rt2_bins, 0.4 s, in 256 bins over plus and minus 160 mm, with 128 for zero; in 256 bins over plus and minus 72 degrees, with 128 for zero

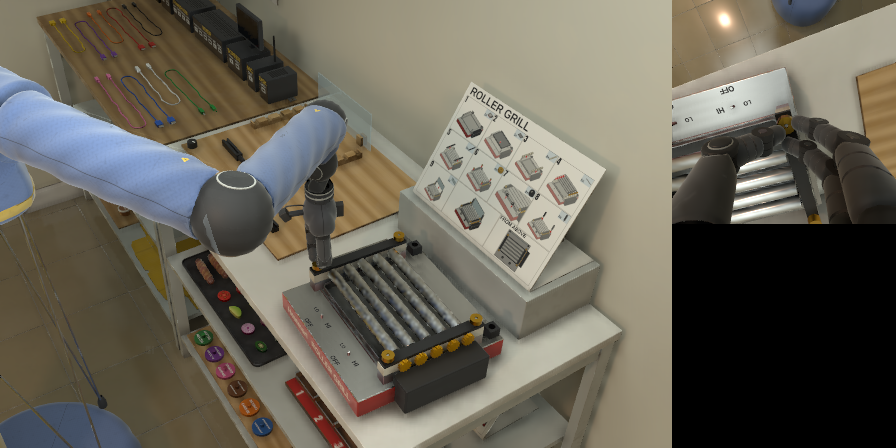R 622 -516 1024, 3 2 -100, 49 87 4, 0, tips 0 -10 173, 15 19 178, -15 8 175. Base. Camera -148 -1535 2160, 48 61 -63, 78 -62 0

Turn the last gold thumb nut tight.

0 126 130 129 128 129 57 255 128 127 129 128 129 129 128 130 129 128 128 128
